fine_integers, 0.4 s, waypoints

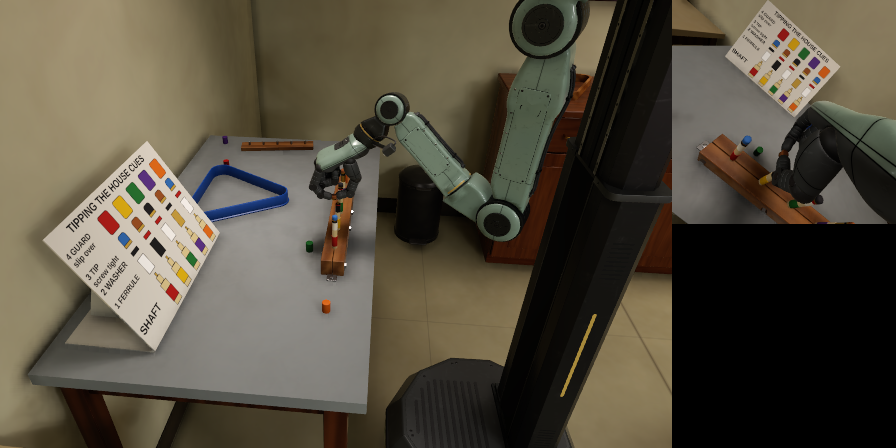R 469 -94 145, 5 1 -100, 99 10 5, 1, tips 22 41 128, 25 68 130, 8 54 76, -14 52 67. Base. Camera 390 950 767, 6 -83 -55, -100 -7 1
46861,-9361,14521,20944,23045,612,111,2236,4070,12805,2469,6766,13041,833,5415,7574,-1354,5216,6690,0,0,0

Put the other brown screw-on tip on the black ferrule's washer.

45745,-11291,13238,20855,23165,462,0,2317,4564,12607,2517,6300,12816,836,5418,7566,-1352,5220,6683,0,1,-3
